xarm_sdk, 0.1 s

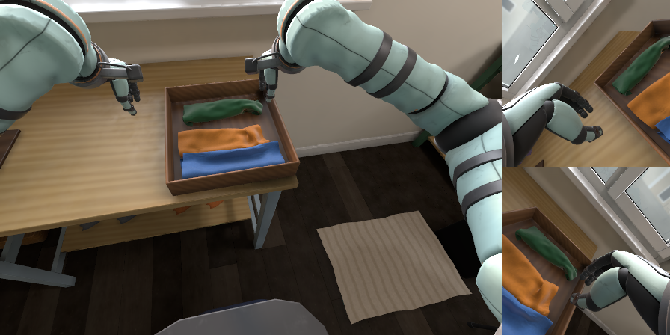R 585 -139 177, 0 3 -100, 100 1 0, 25, tips 13 21 105, 18 58 105, 4 59 105. L 584 137 178, 0 -3 -100, -100 0 0, 25, tips 13 -20 104, 18 -58 105, 4 -58 105. Base. Camera 199 -18 492, 53 -14 -84, -18 -98 4
right.set_servo_cartesian([584.9, -138.6, 176.9, 179.9, -1.9, 90.3])
right.set_gripper_position(266)
right.move_thumb(13.0, 20.6, 104.6)
right.move_index(17.8, 58.4, 105.2)
right.move_middle(3.7, 58.5, 105.4)
left.set_servo_cartesian([584.1, 136.8, 177.9, 179.8, -1.7, -89.9])
left.set_gripper_position(267)
left.move_thumb(13.1, -20.2, 104.4)
left.move_index(17.7, -58.1, 105.2)
left.move_middle(3.6, -58.2, 105.0)
base.move(0.0, 0.0, 0.0)

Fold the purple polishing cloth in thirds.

right.set_servo_cartesian([584.4, -138.4, 177.2, 179.9, -1.8, 90.3])
right.set_gripper_position(268)
right.move_thumb(13.0, 20.4, 104.8)
right.move_index(17.7, 57.7, 105.5)
right.move_middle(3.7, 58.6, 105.4)
left.set_servo_cartesian([583.6, 137.0, 178.2, 179.8, -1.8, -89.9])
left.set_gripper_position(270)
left.move_thumb(13.2, -20.7, 104.5)
left.move_index(17.8, -57.8, 105.3)
left.move_middle(3.6, -57.8, 105.0)
base.move(7.5, 35.6, 0.0)
